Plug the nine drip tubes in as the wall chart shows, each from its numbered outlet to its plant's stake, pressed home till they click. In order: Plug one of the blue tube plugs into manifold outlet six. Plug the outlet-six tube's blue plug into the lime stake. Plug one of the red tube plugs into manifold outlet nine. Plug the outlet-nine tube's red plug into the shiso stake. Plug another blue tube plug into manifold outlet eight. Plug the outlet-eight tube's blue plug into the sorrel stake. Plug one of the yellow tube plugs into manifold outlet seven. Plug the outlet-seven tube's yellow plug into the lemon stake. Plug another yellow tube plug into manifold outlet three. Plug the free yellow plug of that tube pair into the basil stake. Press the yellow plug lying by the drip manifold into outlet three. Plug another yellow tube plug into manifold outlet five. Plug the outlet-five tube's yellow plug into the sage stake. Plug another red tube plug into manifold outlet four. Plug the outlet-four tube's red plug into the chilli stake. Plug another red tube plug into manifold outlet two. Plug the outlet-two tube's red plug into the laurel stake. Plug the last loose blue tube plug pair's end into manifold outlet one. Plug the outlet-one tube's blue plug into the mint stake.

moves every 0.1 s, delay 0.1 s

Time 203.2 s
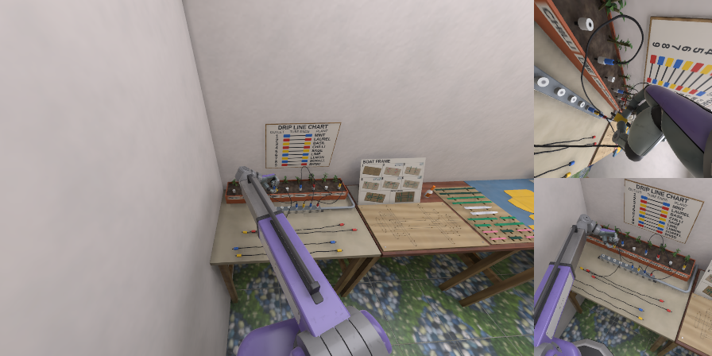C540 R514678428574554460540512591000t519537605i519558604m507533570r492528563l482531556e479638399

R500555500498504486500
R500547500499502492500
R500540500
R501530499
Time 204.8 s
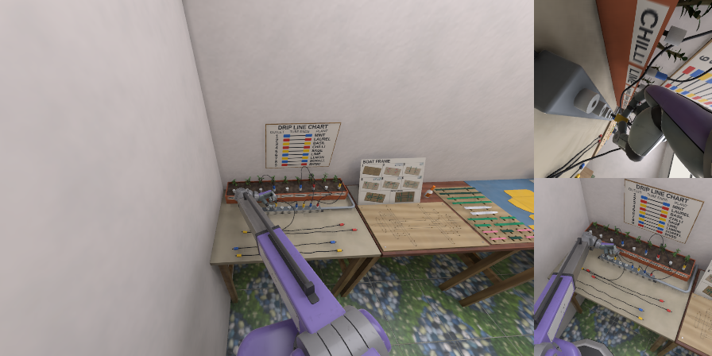C540 R514705428582536455546506589000t518537603i519560606m507532569r492528563l483531555e472673404

R499504499
R502505499
R502506499t501510491
R502507499t501511491i501488493
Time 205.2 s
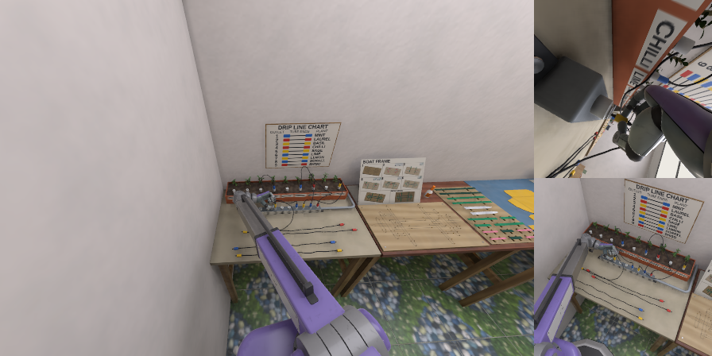C540 R513707428584531455546504589000t518537603i519560606m507533570r492529564l483531556e469678404

R502507499t502513489i502486491
R502508499t503516488i504484490
R502508498t503518486i504482489
R502509498499500500500t503520484i504481488
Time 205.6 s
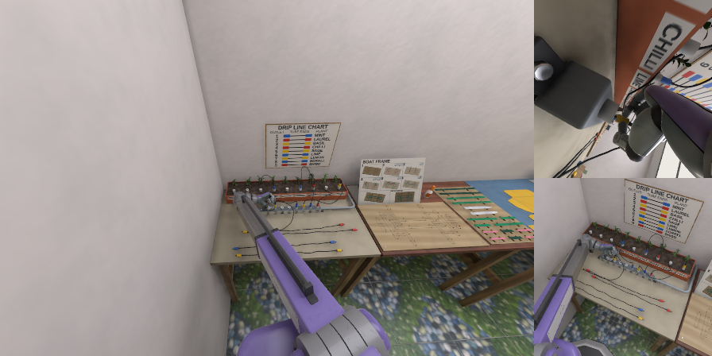C540 R513709429584531455546504588000t517537603i519559604m507533570r492529564l483531556e469680405

R502510498t505521481i505480486
Rt505522481
Rt504520484i505479483
hold
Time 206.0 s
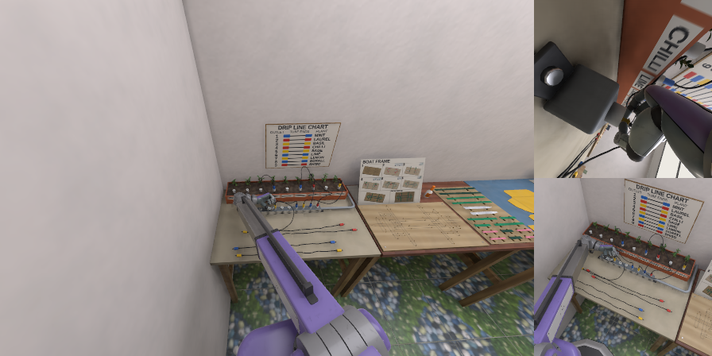C540 R513710429584531455546504588000t517538604i519558604m507533570r492529564l483531556e469681405

hold
R502498499
R502491499
R502486498
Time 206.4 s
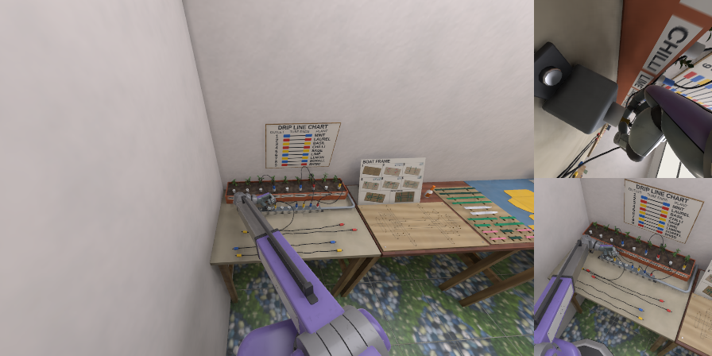C540 R513710429583531455547504588000t518537604i519558603m507533570r492529564l483531556e469681405

R502484498
hold
Rt500521482i504481485
R501499500t500518485i504484488m500500499l500501500
